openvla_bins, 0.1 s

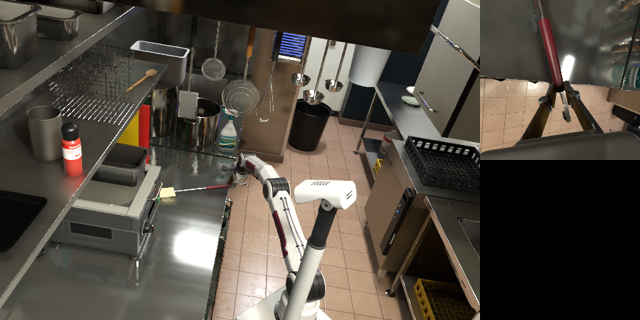R -50 134 2196, -31 48 82, -21 -88 43, 20. Camera 1342, 14 -83 -54

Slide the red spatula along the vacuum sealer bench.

128 128 128 128 128 128 0
